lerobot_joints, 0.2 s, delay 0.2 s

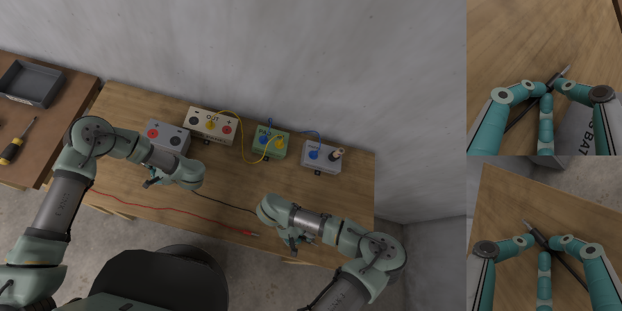R joints 91 44 -124 118 -155 130 130, 376 -388 18, -11 -67 -73, 12 72 -68, 19, tips 0 -23 146, 13 8 146, -13 8 146. L joints 94 9 -127 99 -141 119 130, 474 187 14, 14 67 -73, 15 71 68, 10, tips 0 23 147, 8 -1 143, -8 -1 143. Torso joints 373. Base. Camera 232 -69 898, 39 -1 -92, 24 -96 11
{"right_j1.pos": 91.5, "right_j2.pos": 44.4, "right_j3.pos": -124.3, "right_j4.pos": 117.9, "right_j5.pos": -155.3, "right_j6.pos": 129.9, "right_j7.pos": 130.4, "right_grip.pos": 14, "right_thumb_x.pos": 0.0, "right_thumb_y.pos": -22.9, "right_thumb_z.pos": 146.2, "right_index_x.pos": 13.4, "right_index_y.pos": 7.6, "right_index_z.pos": 146.3, "right_middle_x.pos": -12.7, "right_middle_y.pos": 7.5, "right_middle_z.pos": 146.4, "left_j1.pos": 93.8, "left_j2.pos": 9.5, "left_j3.pos": -126.6, "left_j4.pos": 99.3, "left_j5.pos": -141.0, "left_j6.pos": 118.7, "left_j7.pos": 129.8, "left_grip.pos": 7, "left_thumb_x.pos": 0.0, "left_thumb_y.pos": 22.9, "left_thumb_z.pos": 146.7, "left_index_x.pos": 8.4, "left_index_y.pos": -1.0, "left_index_z.pos": 143.4, "left_middle_x.pos": -7.7, "left_middle_y.pos": -0.9, "left_middle_z.pos": 143.4, "t1.pos": 372.7, "forward.pos": 0.0, "left.pos": 0.0, "turn_left.pos": 0.0}

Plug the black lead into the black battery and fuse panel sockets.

{"right_j1.pos": 91.2, "right_j2.pos": 44.4, "right_j3.pos": -124.3, "right_j4.pos": 117.7, "right_j5.pos": -155.3, "right_j6.pos": 129.6, "right_j7.pos": 130.5, "right_grip.pos": 4, "right_thumb_x.pos": 0.0, "right_thumb_y.pos": -22.8, "right_thumb_z.pos": 146.2, "right_index_x.pos": -5.4, "right_index_y.pos": -3.2, "right_index_z.pos": 133.4, "right_middle_x.pos": 5.5, "right_middle_y.pos": -3.3, "right_middle_z.pos": 133.4, "left_j1.pos": 93.8, "left_j2.pos": 9.5, "left_j3.pos": -126.6, "left_j4.pos": 99.4, "left_j5.pos": -140.9, "left_j6.pos": 118.8, "left_j7.pos": 129.8, "left_grip.pos": 5, "left_thumb_x.pos": 0.0, "left_thumb_y.pos": 23.0, "left_thumb_z.pos": 146.8, "left_index_x.pos": -5.4, "left_index_y.pos": -0.1, "left_index_z.pos": 136.6, "left_middle_x.pos": 5.6, "left_middle_y.pos": 0.0, "left_middle_z.pos": 136.6, "t1.pos": 372.6, "forward.pos": 0.0, "left.pos": 0.2, "turn_left.pos": 0.0}
